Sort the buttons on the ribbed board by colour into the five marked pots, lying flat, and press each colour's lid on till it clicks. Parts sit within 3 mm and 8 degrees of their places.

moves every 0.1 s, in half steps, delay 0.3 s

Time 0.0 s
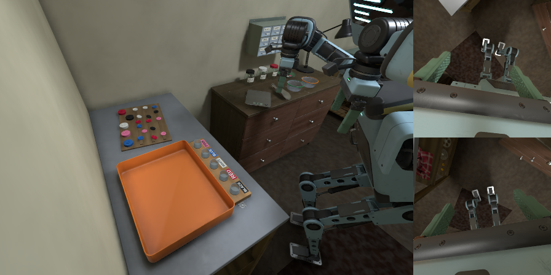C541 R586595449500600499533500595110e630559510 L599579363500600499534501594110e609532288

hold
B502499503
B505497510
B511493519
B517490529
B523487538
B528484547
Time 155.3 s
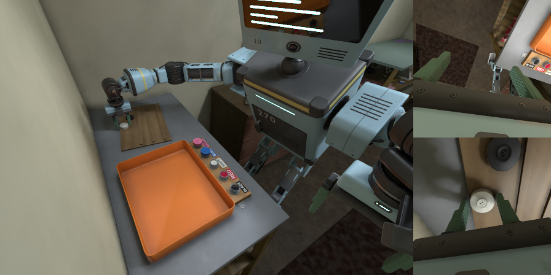C541 R398656450500600500587500549042e466597487 L564586287500600499439501579110e639544298

hold
R500488500
R504472499
R516450492
R531436481
R553436468
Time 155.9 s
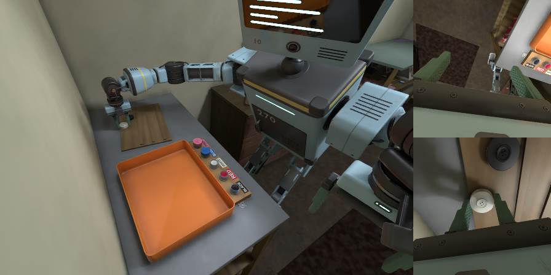C541 R398653450500600500587500549041e466596488 L564586287500600499439501579110e639544298

R570446458e512478536
R582462450
R589474448
R592486446
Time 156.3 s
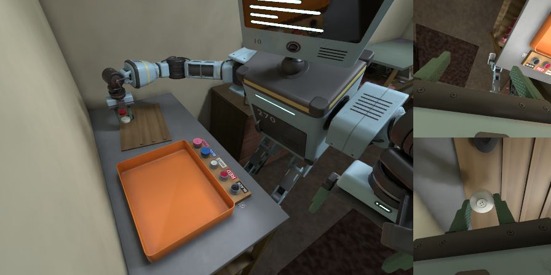C541 R409640444500600500587500549041e467591494 L564586287500600499439501579110e639544298

R592492446
R594498445
R594500445500500500500
R592500444
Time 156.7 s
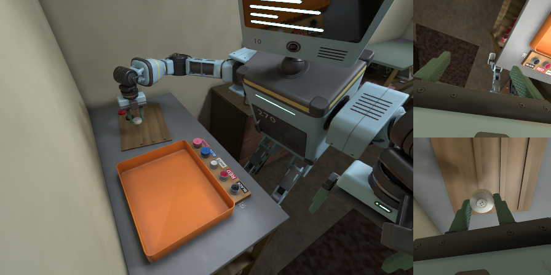C541 R428636433500600500587500549041e469591498 L564586287501600499439501579110e639543298

R592500444e491500477
R592502444e489500468
R592500444e488504464
R592500444e487504460
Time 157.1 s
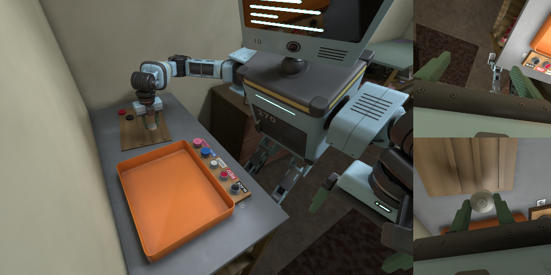C541 R449636421500600501587500549041e468591495 L564586287501600499439501579110e639544298

R592502446
R592500446498500500500
R592500444
R592502444
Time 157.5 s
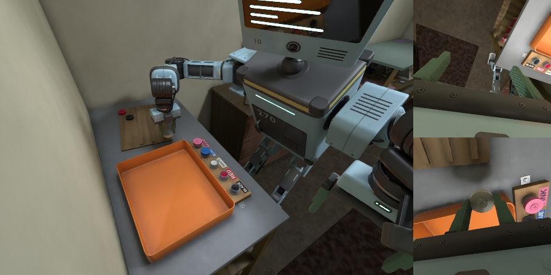C541 R469636409500600501587500549041e465592486 L564586287501600499439501579110e639544298

R592502444
R592504444
R590506446e504502410
R587510449
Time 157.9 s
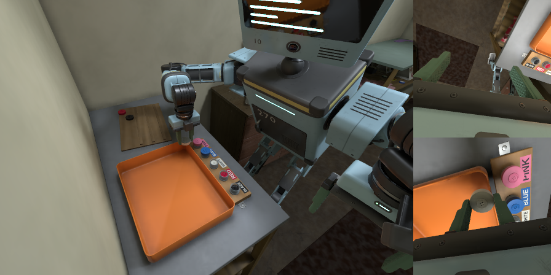C541 R489636398500600500587500549041e463594470 L564586287501600499439501579110e639544298

R577512453
R562518464
R546522472
R529520484
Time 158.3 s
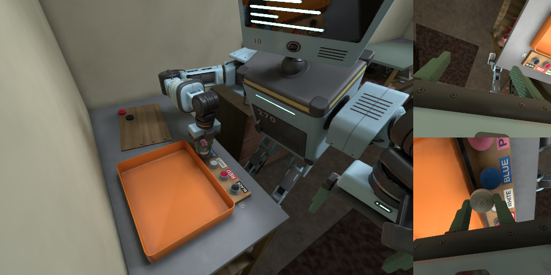C541 R509639386500600501587500549041e465596450 L564586287501600499439501579110e639543298

R512516493
R503510497
hold
R500500500
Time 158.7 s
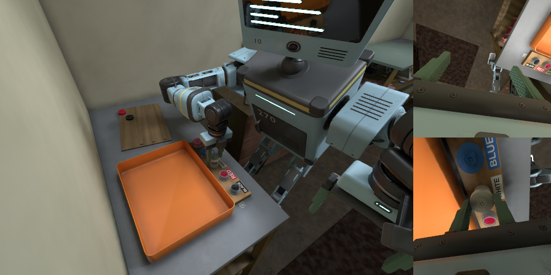C541 R514642383500600500587500549041e467598443 L564586287501600499439501579110e639543298

hold
R500500500
R500508500
R500516500
R500518500
R498516500
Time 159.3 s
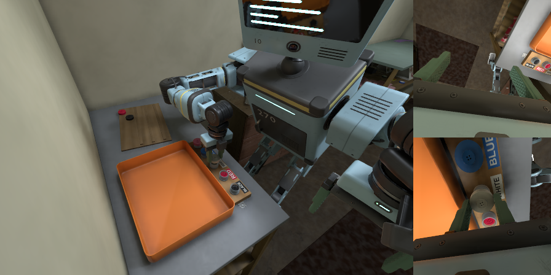C541 R515643383500600500587500549041e467599443 L564586287500600499439501579110e639543298

R500512500
R500508500500500500510
R500504500500500500507
hold
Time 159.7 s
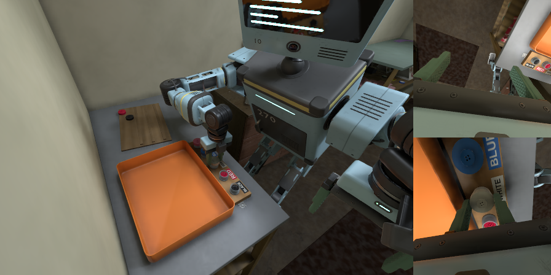C541 R515647383500600500587500549041e467601444 L564586287500600499439501579110e640543298

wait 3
R500488500
R502478500
R502480500
R500490500
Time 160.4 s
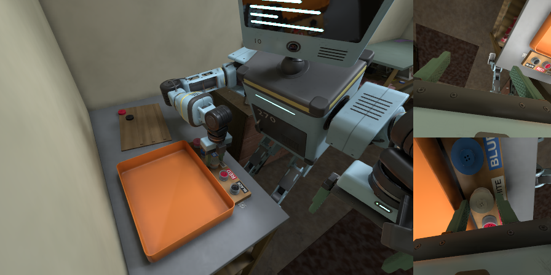C541 R514647383500600500587500549048e467601444 L564586287500600499439501579110e639543298

R500496500
R500498500
hold
R500500500500500500476
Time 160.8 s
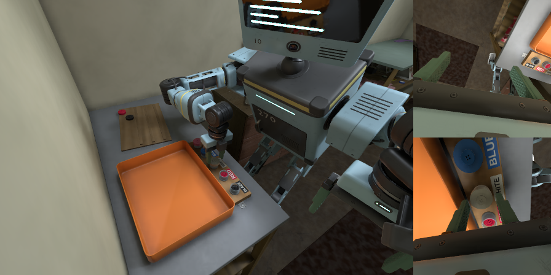C541 R515644383500600500587500549048e467599443 L564586287500600499439501579110e639543298

hold
hold
hold
hold
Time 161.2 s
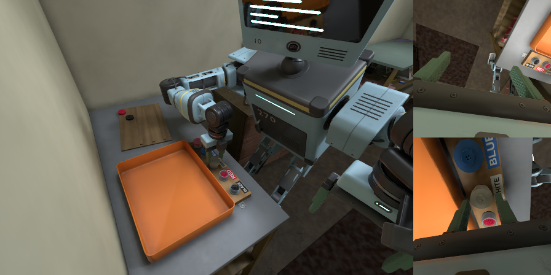C541 R515643383500600500587500549031e467599443 L564586287500600499439501579110e639543298

R500506500
R500512500
R500514500
R500512500
R500516500
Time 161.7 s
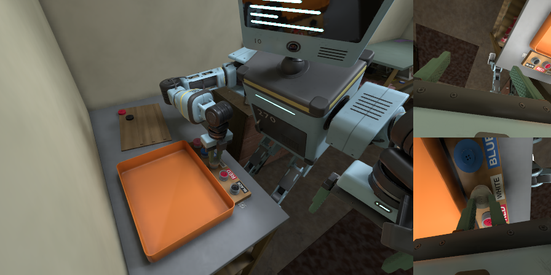C541 R515645383500600500587500549024e467600443 L564586287500600499439501579110e639543298

R500520500
R500520500
hold
hold
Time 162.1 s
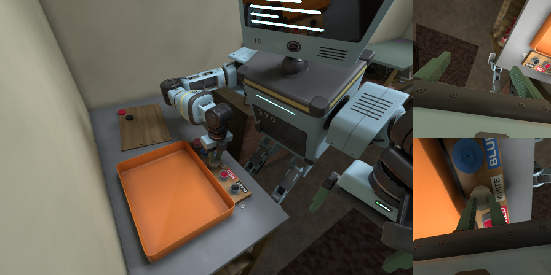C541 R515645383500600500587500549024e467600444 L564586287500600499439501579110e639543298

R500510500
R500500500
R495488503
R487476509500500500528
R467468525
R446466542
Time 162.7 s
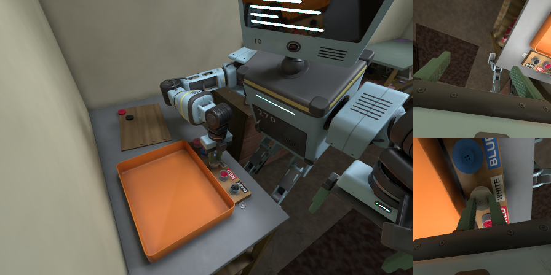C541 R515645383500600500587499549024e467600444 L564587287501600499439501579110e640544298

R426472556
R416480564e484478605
R413488567
R413494569
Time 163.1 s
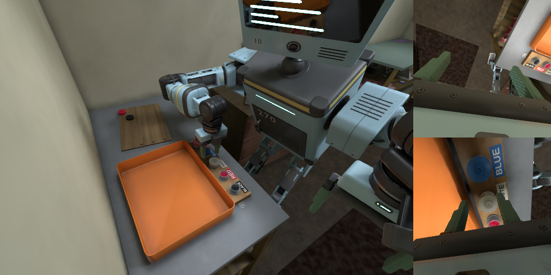C541 R504638391501600500587499549052e464596457 L564586287500600499439501579110e640543298

R413498567
R413500567
R411500567
R411500567
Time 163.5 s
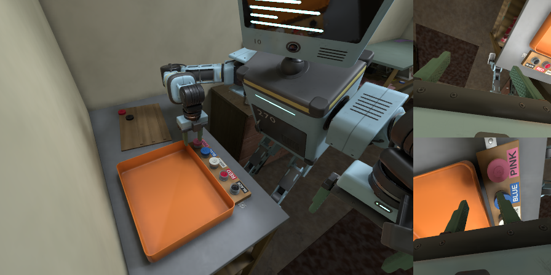C541 R485636405501600500587499549052e464594479 L564586287500600499439501579110e640544298

R413500569
R413500567e522488559
R413500567e521486548
R413498567e521488547
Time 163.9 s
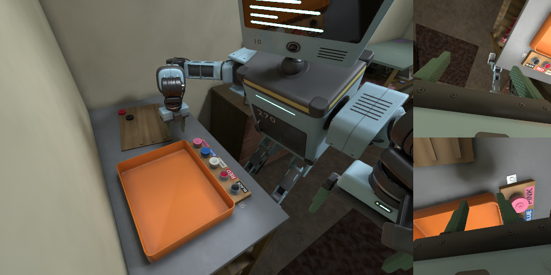C541 R468636418501600500587500549052e468592497 L564586287500600499439501579110e639544298

R413500567
R411500567502500500500
R411500567
R413500567
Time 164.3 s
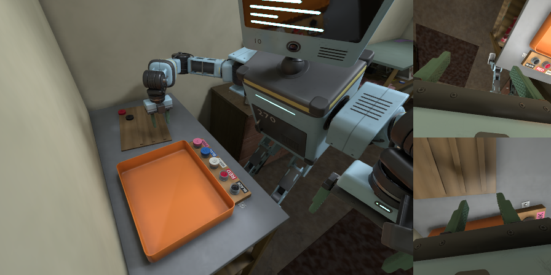C541 R449636432501600499587500549052e473590507 L564586287500600499439501579110e640543298

R413502567
R413504567
R414508565
R414514563500500500500
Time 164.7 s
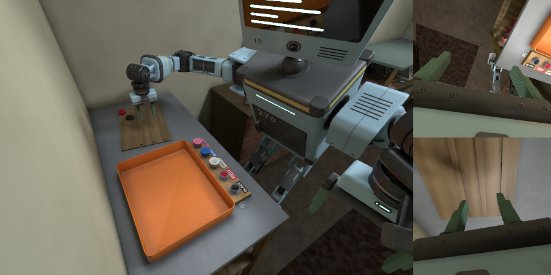C541 R427636449501600500587499549052e474590510 L564586287500600499439501579110e640543298

R419524560
R429532553
R447540540
R463542526e489504479
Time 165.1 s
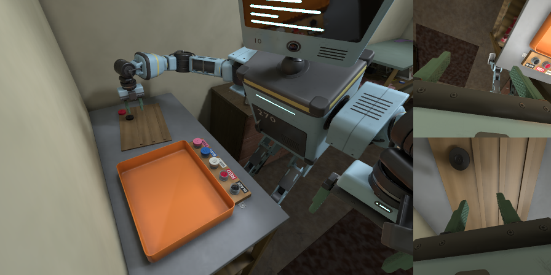C541 R411638461501600500587499549052e472591506 L564586287500600499439501579110e640543298

R481534512
R493522502
hold
R500504500
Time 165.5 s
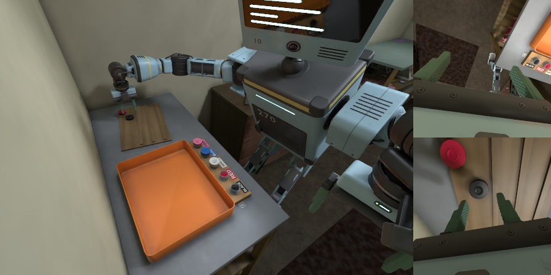C541 R400647469501600500587499549052e470592501 L564586287501600499439501579110e639544298

hold
hold
R499514498
R499528498
R500532500
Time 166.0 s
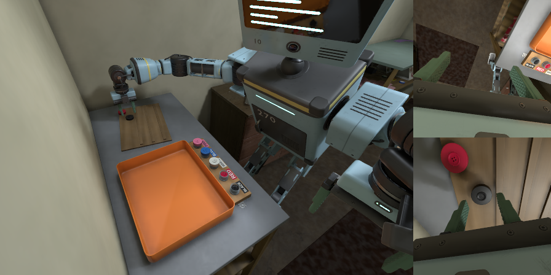C541 R400649469500600500587500549052e470593502 L564586287500600499439501579110e639544298

R500524500
R500514500
hold
hold
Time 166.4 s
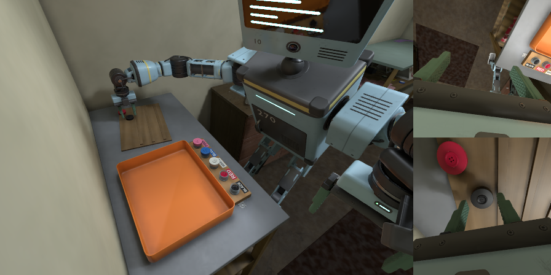C541 R400654469500600500587500549052e470595501 L564586287500600499439501579110e639544298

R500500498500500500478
hold
hold
hold
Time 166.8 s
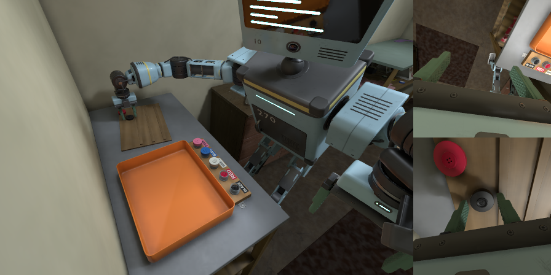C541 R400655469500600500587500549052e470595501 L564586287500600499439501579110e639544298

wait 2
R500488500
R503472497
R516450485
R531436473
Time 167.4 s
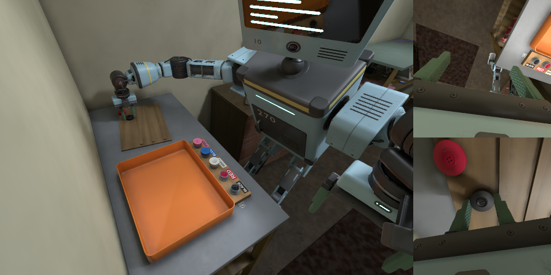C541 R400654469500600500587500549041e470595501 L564586287500600499439501579110e639544298

R552436455
R568448443
R576464432
R580478427
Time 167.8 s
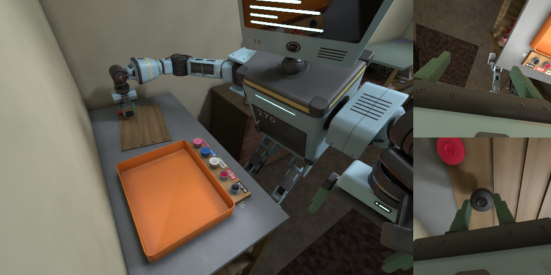C541 R406642463500600500587500549041e472591505 L564586287500600499439501579110e639544298

R582488428
R582494428
R582500426e494496490
R583502424e490498481
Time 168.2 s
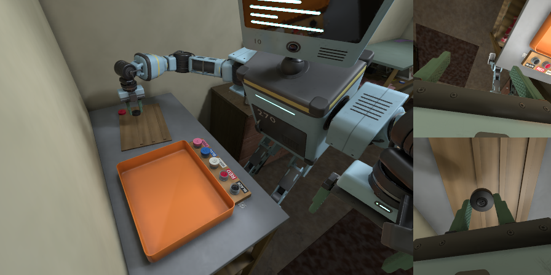C541 R423636448500600501587500549041e473590507 L564586287501600499439501579110e639544298

R582500426500500500500
R582500426
R582502428
R582500426498500500500
